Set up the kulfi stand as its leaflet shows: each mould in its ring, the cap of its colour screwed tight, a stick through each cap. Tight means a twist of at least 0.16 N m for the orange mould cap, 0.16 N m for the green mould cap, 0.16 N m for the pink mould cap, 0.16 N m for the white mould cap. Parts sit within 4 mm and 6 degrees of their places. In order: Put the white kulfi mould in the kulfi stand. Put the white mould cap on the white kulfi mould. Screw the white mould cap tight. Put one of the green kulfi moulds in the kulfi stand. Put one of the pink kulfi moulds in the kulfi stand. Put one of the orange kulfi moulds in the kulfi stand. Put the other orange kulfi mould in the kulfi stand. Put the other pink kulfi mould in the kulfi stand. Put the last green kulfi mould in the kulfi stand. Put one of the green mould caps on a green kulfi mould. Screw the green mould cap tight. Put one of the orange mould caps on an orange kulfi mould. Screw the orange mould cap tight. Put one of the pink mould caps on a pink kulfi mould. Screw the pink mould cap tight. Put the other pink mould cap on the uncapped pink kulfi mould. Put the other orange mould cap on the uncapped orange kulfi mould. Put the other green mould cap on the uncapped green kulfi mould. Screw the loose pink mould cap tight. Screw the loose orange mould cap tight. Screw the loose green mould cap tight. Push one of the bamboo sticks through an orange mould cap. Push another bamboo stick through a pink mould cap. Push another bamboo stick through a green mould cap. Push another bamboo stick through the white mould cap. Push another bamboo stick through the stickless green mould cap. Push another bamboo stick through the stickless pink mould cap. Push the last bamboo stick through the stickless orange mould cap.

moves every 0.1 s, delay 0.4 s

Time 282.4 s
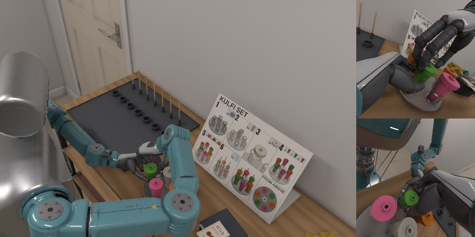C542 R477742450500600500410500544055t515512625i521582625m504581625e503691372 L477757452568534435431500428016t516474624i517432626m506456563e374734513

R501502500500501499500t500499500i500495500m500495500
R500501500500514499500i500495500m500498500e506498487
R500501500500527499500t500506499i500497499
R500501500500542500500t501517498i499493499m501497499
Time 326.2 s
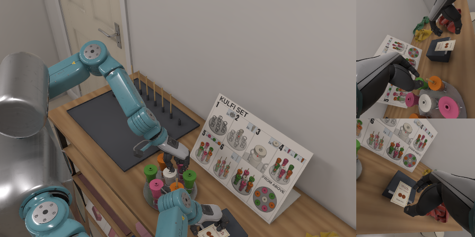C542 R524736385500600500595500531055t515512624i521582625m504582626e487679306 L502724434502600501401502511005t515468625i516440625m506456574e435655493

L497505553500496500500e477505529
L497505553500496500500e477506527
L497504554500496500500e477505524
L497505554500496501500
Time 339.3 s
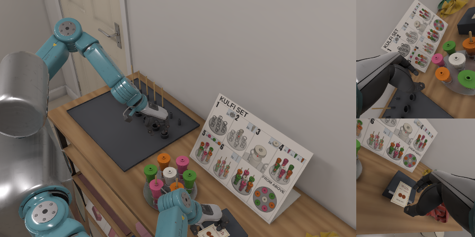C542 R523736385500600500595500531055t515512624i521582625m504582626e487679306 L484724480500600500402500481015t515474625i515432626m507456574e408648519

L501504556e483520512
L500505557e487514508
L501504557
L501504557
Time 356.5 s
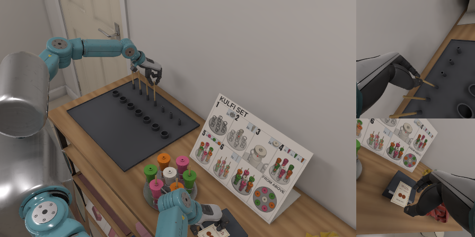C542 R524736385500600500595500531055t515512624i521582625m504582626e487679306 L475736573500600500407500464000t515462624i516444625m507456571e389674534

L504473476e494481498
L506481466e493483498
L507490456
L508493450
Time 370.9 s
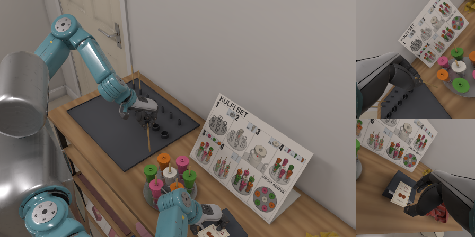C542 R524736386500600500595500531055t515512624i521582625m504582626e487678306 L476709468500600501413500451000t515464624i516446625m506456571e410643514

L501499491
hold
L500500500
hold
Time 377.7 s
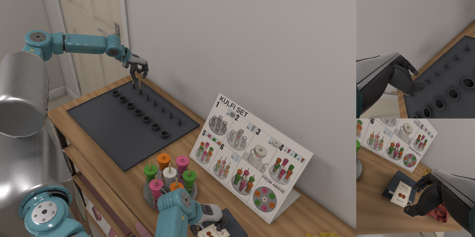C542 R523736385500600500595500531055t515512624i521582625m504582626e487678306 L459729573500600499423500437015t515474624i515432625m506456574e372669536

L498501514
hold
hold
hold
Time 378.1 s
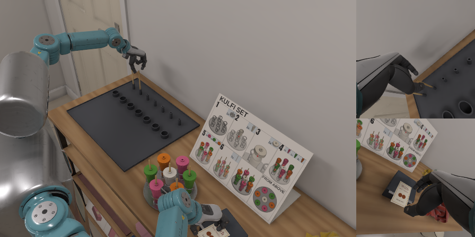C542 R524736385500600500595500531055t515512624i521582625m504582626e487678306 L456730592500600500424500435015t515474624i515432625m506456574e379672536

L500504500
L500508500t500497500i500501500
L500513501t500495500i500504500
L500515501e504503500
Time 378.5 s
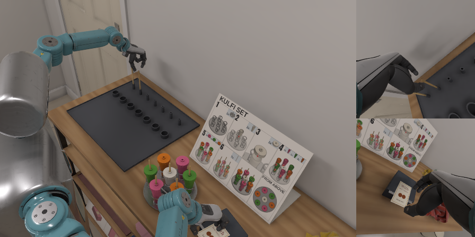C542 R523736385500600500595500531055t515512624i521582625m504582626e487678306 L456731595501600500425501434015t515474624i515432625m506456574e381673536

L500513500t500496500i500504500
L501508499t500497500i500504500
L500504499t500499500i500501500m500500499
L500501500i500501500m500500501
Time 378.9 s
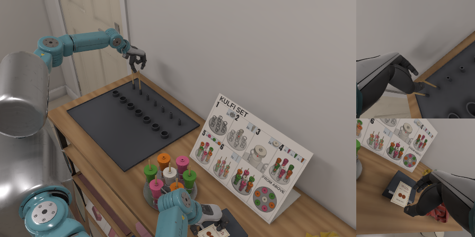C542 R524736385500600500595500531055t515512624i521582625m504582626e487678306 L456734595500600500425501434013t515472624i515433625m506456574e381675536

Lt500499500i500501500m500501500
Lt500498500i500502500m500500499
Lt500496500i500504500m499500500
Lt500496500i500504500m500500501
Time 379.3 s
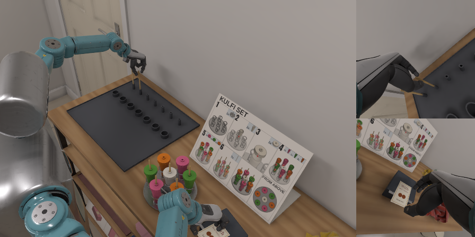C542 R524736385500600500595500531055t515512624i521582625m504582626e487678306 L456738595500600500425501434007t515468624i515437625m506456574e382675536

Lt500496500i500504500m500500501
Lt500496500i501504500
Lt500496500i501504500
Lt500496500i501504500
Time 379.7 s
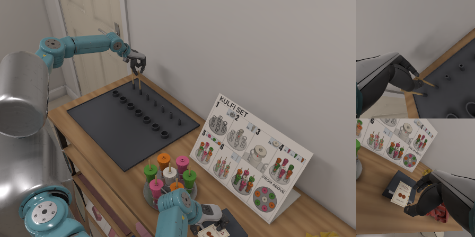C542 R524736385500600500595500531055t515512624i521582625m504582626e487678306 L456738595500600500425501434003t515466624i516440625m506456574e382675536

Lt500499500i500501500
Lt500498499i500502499m500500498
Lt500497499i500504499m500500497
Lt500496499
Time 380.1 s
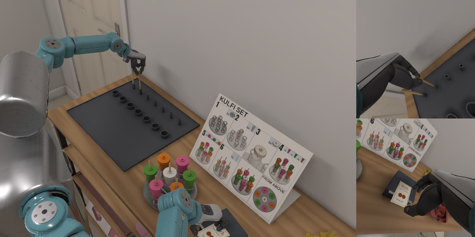C542 R524736385500600500595500531055t515512624i521582625m504582626e487678306 L456738595500600500425501434000t515462624i516443626m506457574e382675536

Lm500500498
hold
L500500500
L500495500
L500489500
L500478500
L500469499
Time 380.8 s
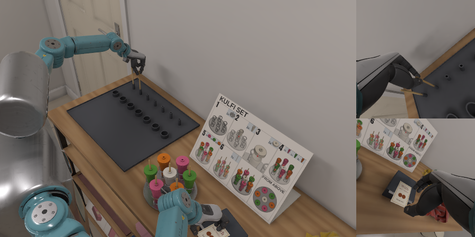C542 R523736385500600500595500531055t515512624i521582625m504582626e487678306 L456738595501600500425501434000t515462625i516444626m506456571e382675536

L503465493
L505466486
L509473475e494483499
L513482465499501501500e493485498
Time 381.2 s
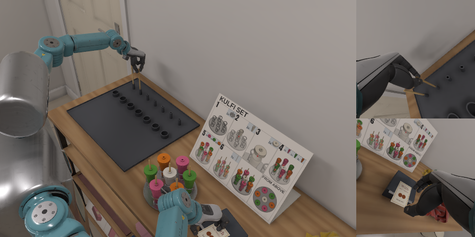C542 R524736385500600500595500531055t515512624i521582625m504582626e487678306 L456733595500600501425501434000t515462625i516444626m506456571e381674536

L517490456e494488498
L519495450e496490498
L520496448500501500500e502490498
L520497448500502500500e504490497
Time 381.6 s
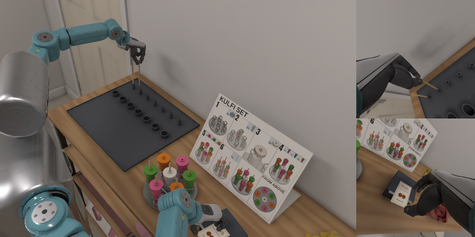C542 R523736385500600500595500531055t515512624i521582625m504582626e487678306 L458719590501600501425501434000t515462625i516444626m506456571e378667535

L520496448
L520496447499501500500
L520496447499501500500
L520496448499502500500e521488493
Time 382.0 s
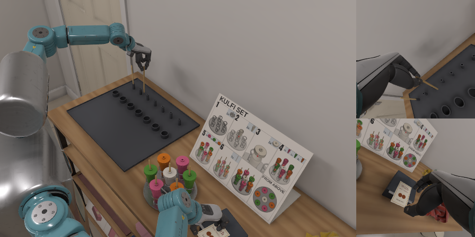C542 R523736385500600500595500531055t515512624i521582625m504582626e487678306 L466716569500600501424500435000t515462625i516444626m506456571e377662534

L520497448e523486491
L520497448e526486489
L520496448500501500500
L520496448500502500500
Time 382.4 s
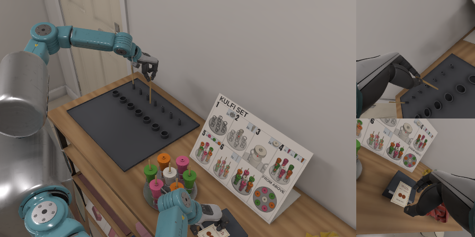C542 R523736385500600500595500531055t515512624i521582625m504582626e487678306 L474714547500600500423500437000t515462625i516444626m506456571e382659533

L520497448
L520496447499501500500e533489480
L520496447499501500500e534488476
L520496448500502500500
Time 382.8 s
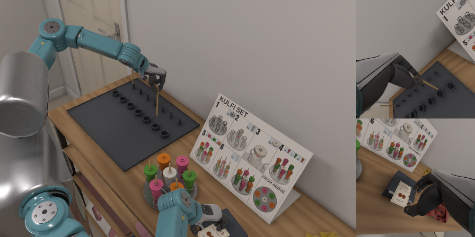C542 R524736385500600500595500531055t515512624i521582625m504582626e487679306 L483713525500600500422500438000t515462625i516444626m506456571e393653528

L520496448
L519496448
L519497448500501500500e531495467
L519497449500502500500e529495465
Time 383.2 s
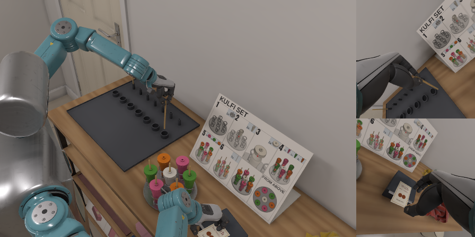C542 R524736386500600500595500531055t515512624i521582625m504582626e487678306 L491711502500600500421500439000t515462625i516444626m506456571e407648520

L518496454e525498467
L515497461e521501471
L511498472e514500478
L507498482500501499500
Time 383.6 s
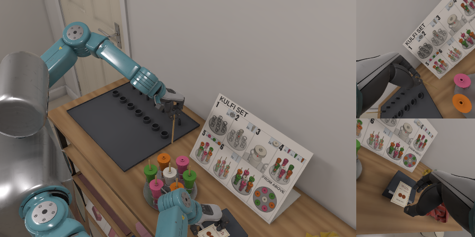C542 R524736385500600500595500531055t515512624i521582625m504582626e487679306 L500710480500600500419500441000t515462625i516444626m506456571e421646507

L503499492
hold
hold
hold
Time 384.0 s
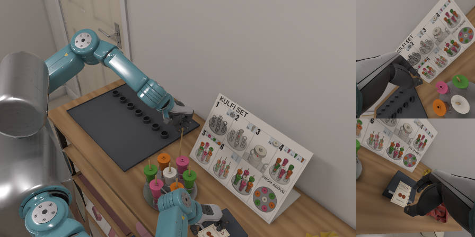C542 R524736385500600500595500531055t515512624i521582625m504582626e487678306 L506708463500600500419500442000t515462625i516444626m506456571e430646495

hold
hold
L500501500
L500502500500500499500
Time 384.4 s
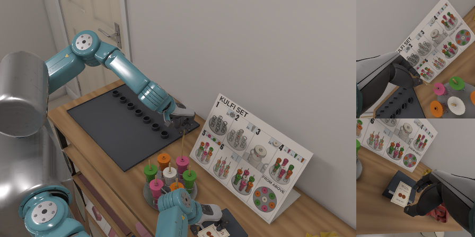C542 R523736385500600500595500531055t515512624i521582625m504582626e487678306 L507708461500600500418500442000t515462625i516444626m506456571e431646493

L500503500501500498500
L500503500501500498500
L500502500
hold
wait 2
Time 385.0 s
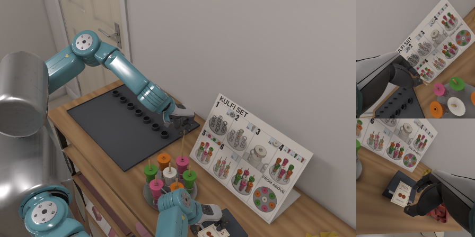C542 R524736385500600500595500531055t515512624i521582625m504582626e487678306 L507709461502600501418502442000t515462625i516444626m506456571e431646494

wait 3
L500500500500500499500
hold
hold
L500501500
L500503500
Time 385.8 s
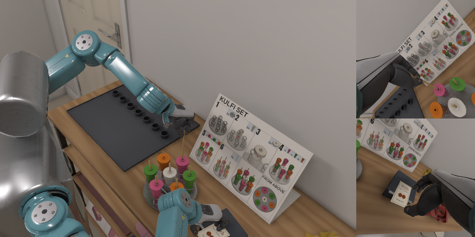C542 R524736385500600500595500531055t515512624i521582625m504582626e487678306 L507709461503600501418503442000t515462625i516444626m506456571e431646494

L500508500
L500513499
L499522499
L499529500
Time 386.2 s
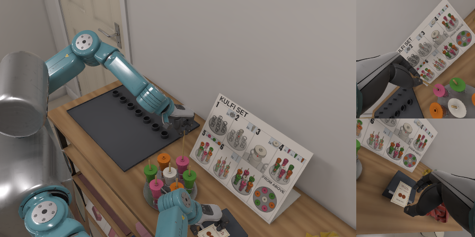C542 R524736385500600500595500531055t515512624i521582625m504582626e487678306 L507709461504600501418504442000t515462625i516444626m506456571e431646494

L499533500
L499533499e507513497
L499532499
L499528499
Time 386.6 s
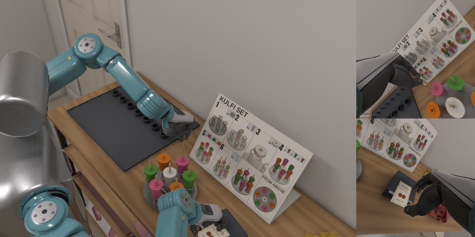C542 R523736385500600500595500531055t515512624i521582625m504582626e487678306 L507717461503600501418503442000t515462625i516444626m506456571e432649494

L500520500
L500512501e503510501
L500505500e501508503
hold
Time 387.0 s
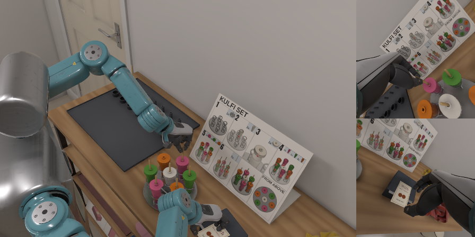C542 R524736385500600500595500531055t515512624i521582625m504582626e487679306 L507731461503600501418503442000t515462625i516444626m506456571e435655494

hold
hold
Lt500498499i500502499
Lt500499500i500501500
